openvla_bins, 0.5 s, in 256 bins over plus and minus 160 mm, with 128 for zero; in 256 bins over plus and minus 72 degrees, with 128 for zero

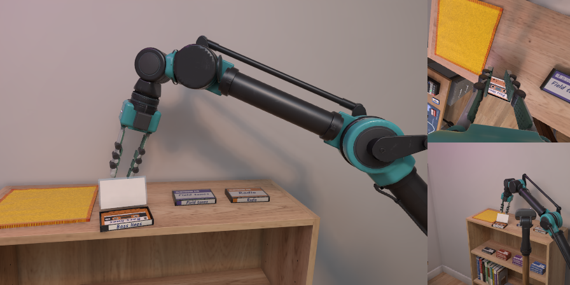R -217 65 695, -34 93 17, 86 23 45, 28. Camera 302, 5 -98 -19

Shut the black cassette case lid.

146 142 89 130 131 117 62
